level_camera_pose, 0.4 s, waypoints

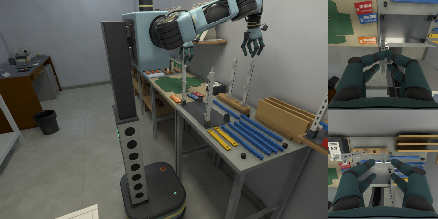R 485 193 1000, 17 98 6, 36 0 -93, 32, tips 18 -24 131, 19 24 131, -19 24 131, -19 -24 131. L 134 247 1127, 3 100 0, 36 -1 -93, 0, tips 19 8 125, 19 -1 121, -19 -13 130, -19 14 130. Base. Camera 1350, -2 47 88, 100 3 0
R621548500517598506536500407032t500500500i500500500m500500500r500500500 L534562532503600500536499407000t500500500i500500500m500500500r500500500 B500500500

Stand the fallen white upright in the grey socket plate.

L534562532502600500536500407020t500510505i500485507m500504499r500495499
